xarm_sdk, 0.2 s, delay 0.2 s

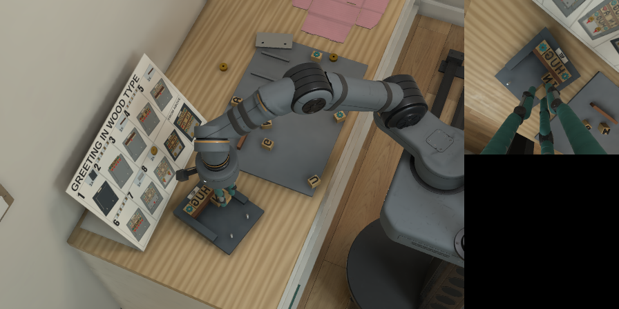R 542 227 80, -2 0 -100, 98 -19 -2, 27. Base. Camera 142 825 1644, 24 -40 -88, -91 -41 -6
arm.set_servo_cartesian([542.0, 226.9, 79.5, -179.1, 0.4, 79.1])
arm.set_gripper_position(176)
base.move(0.0, 0.0, 0.0)

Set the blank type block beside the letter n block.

arm.set_servo_cartesian([553.8, 254.4, 71.9, -179.8, -0.1, 76.5])
arm.set_gripper_position(138)
base.move(0.0, 0.1, 0.0)
